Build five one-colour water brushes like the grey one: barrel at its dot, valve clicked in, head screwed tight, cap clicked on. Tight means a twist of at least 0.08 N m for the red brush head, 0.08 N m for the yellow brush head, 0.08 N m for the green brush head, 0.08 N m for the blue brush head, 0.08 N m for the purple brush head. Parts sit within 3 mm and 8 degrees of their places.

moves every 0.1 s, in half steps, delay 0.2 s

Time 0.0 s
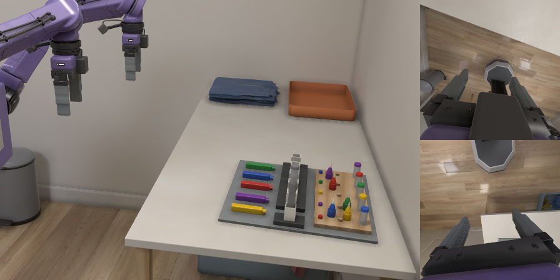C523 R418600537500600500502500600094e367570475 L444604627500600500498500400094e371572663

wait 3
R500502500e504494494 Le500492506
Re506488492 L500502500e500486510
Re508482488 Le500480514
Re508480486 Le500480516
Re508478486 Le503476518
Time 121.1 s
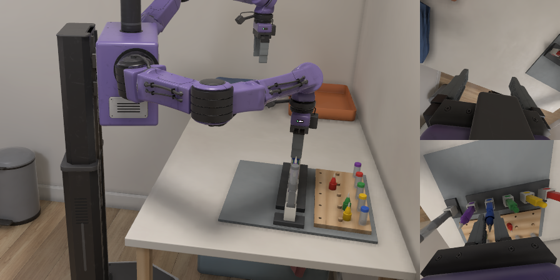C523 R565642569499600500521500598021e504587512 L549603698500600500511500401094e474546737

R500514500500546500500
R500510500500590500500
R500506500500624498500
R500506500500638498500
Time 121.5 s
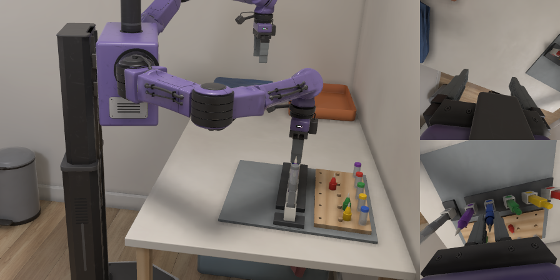C523 R565645568499600500528500596021e504588512 L549603698500600500511500401094e474546737

R500506500502640500500e496522498
R500506500502640500500
R502506500502640500500
R502506500500640500500
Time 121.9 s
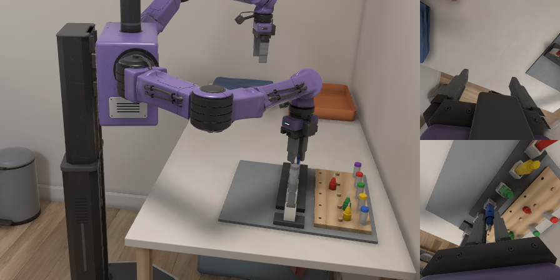C523 R565645568500600500587500550021e504590512 L549603698500600500511500401094e474546737

R502506500500640500500e498522500
R500506500500640500500
R500506500500640500500
R500506500500640500500
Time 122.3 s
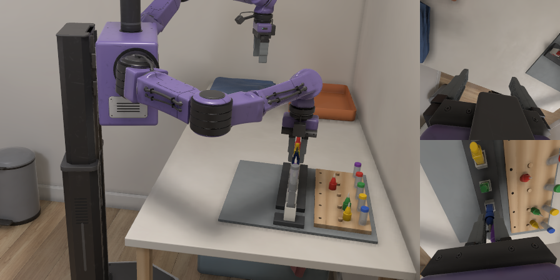C523 R565645568500600500595500469021e503592512 L549603698500600500511500401094e474546737

R500506500500640500500
R500506500500640500500e500526504
R500506500500642500500
R502506500500642500500
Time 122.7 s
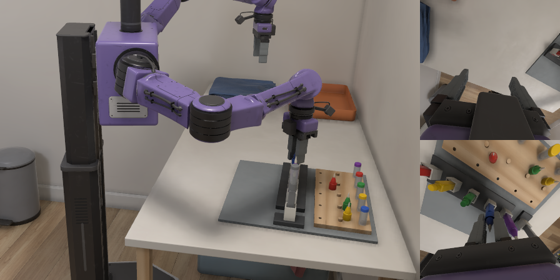C523 R565645568500600500541500409021e503595512 L549603698500600500511500401094e474546737

R502506500500640500500
R502506500500640500500
R500506500500640500500e500526506
R500506500500640500500
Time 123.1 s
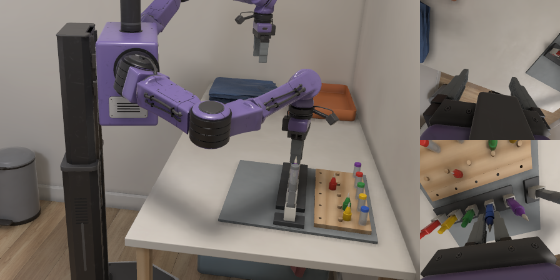C523 R565645568501600500450500414021e503600513 L549603698500600500511500401094e474546737

R500506500500640500500
R500506500500640500500
R500506500500640500500e498530508
R500506500500640500500
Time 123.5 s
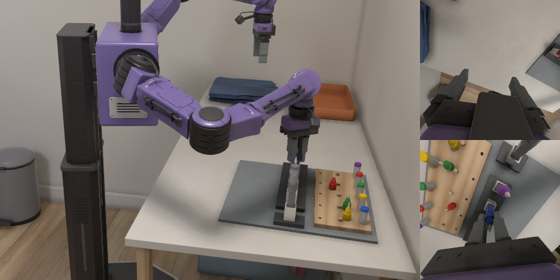C523 R565645568500600499405500469021e503603513 L549603698500600500511500401094e474546737

R500506500502640500500
R502506500502634500500e498520506
R502506500502594500500
R500504500500550500500
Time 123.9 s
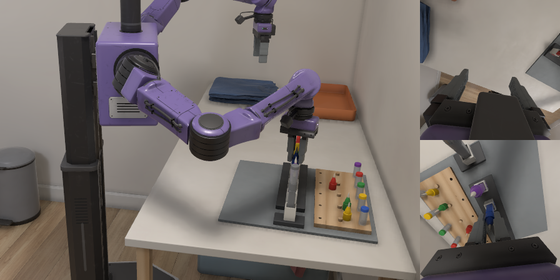C523 R565645568500600499413501550021e503608515 L549603698500600500511500401094e474546737

hold
hold
hold
R500502500500452500510
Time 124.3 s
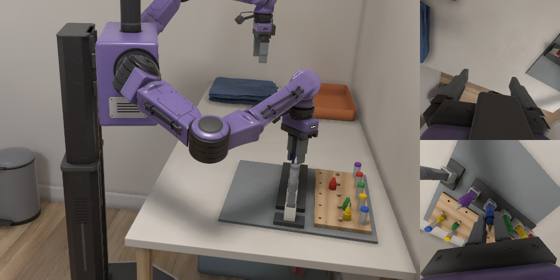C523 R565645568500600500441500581021e503609515 L549603698500600500511500401094e474546737

R502502500500406500508
R502500500500368500500
R500498500500362500500
R498498500500362500500
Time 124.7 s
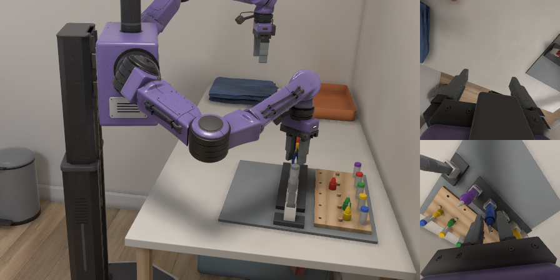C523 R565646568500600500425500566031e503608515 L549604698500600500511500401094e474546737

R498498500500362500500
R500498500500362500500e502478496
R502498500500360500500
R500500500500360500500
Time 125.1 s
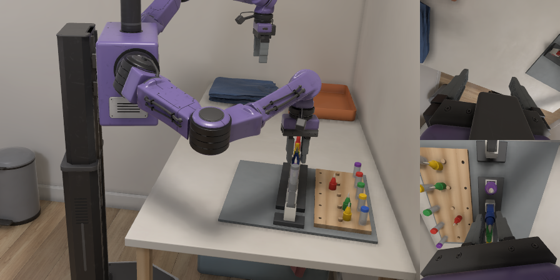C523 R565645568500600500402500478029e503601513 L549603698500600500511500401094e474546737

R500500500500360500500
R500500500500362500500e500486498
R500500500500362500500
R500500500500362500500
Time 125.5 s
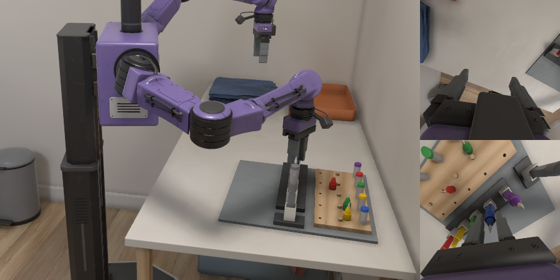C523 R565645568500600500442500418029e503598512 L549603698500600500511500401094e474546737

R500500500500360500500
R500498500500360500500
R500500500500362500500
R500500500500362500500e500484498
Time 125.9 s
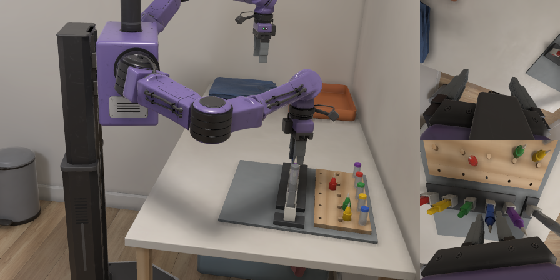C523 R565645568500600500532500405029e504594512 L549603698500600500511500401094e474546737

R498500500500362500500
R500500500500360500500
R500498500500360500500e500488500
R500500500500362500500
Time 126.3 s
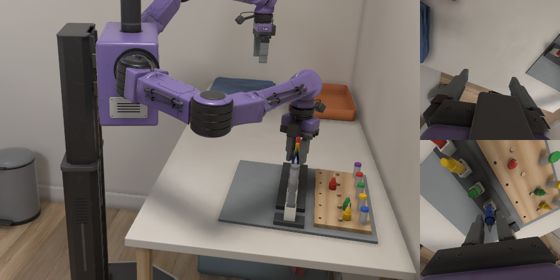C523 R565645568500600500592500460029e503591512 L549604698500600500511500401094e474547737

R500500500500362500500
R500500500500362500500
R500498500500360500500
R500498500500360500500e502488502
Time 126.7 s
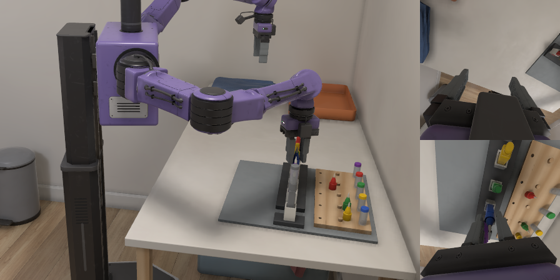C523 R565646568501600500591500541029e503589511 L549603698500600500511500401094e474546737

R500500500500376502471
R500500500500454502500
R500500500500544500500
R498500500500612500500
